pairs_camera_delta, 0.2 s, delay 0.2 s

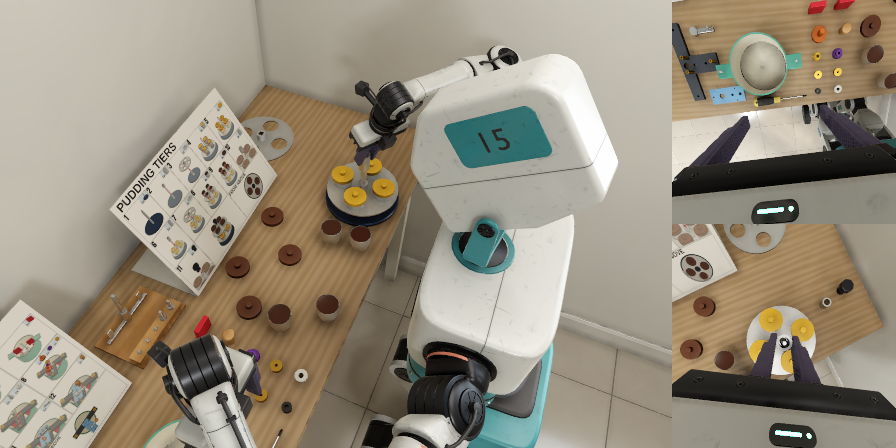R 73 -168 1323, -18 33 93, 85 -42 32, 26. L -162 322 834, -1 60 80, 38 -74 55, 128. Base. Camera 1123, 1 -60 -80

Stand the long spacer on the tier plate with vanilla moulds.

R: position x=+0 y=+28 z=+38 rotation rx=+0.0 ry=-0.1 rz=+0.0 grip=-26 | base forward=+0 left=+0 turn_left=+0.0
